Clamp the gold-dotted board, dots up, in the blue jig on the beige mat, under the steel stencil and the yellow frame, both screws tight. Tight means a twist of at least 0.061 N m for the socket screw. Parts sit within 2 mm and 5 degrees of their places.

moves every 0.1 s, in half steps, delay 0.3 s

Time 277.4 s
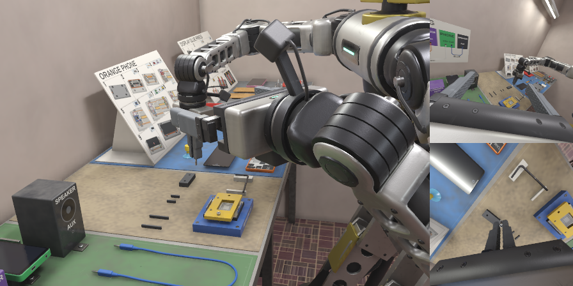C520 R486598488499600500566501425007e523535549 L500534376448507585585495552110e577584335

R545510428498462500500
R532512446500476500500
R520514464500488500500
R510516482
R504516494
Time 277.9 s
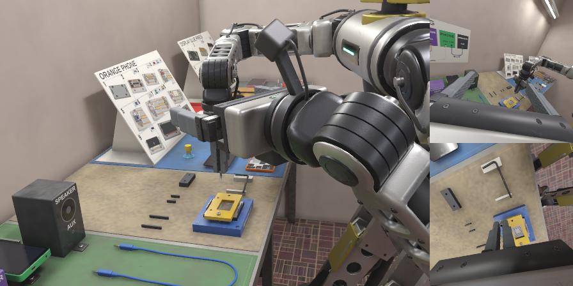C520 R500598464500600500592500461007e513536535 L500534376448507585585495552110e576584335

R502514498
R500510500
hold
hold
hold
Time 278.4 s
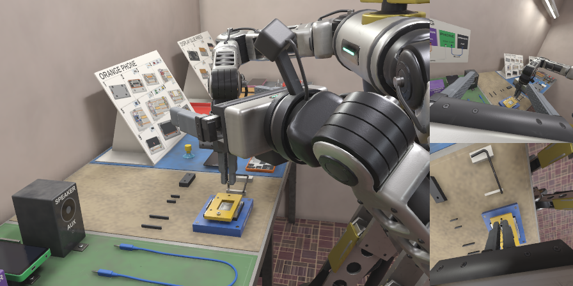C520 R503602459500600500594500466007e511539530 L500534376448507585585495552110e576584335

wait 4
R500500498
R502502498
R502506498
R500510498
R500512500
R500510500
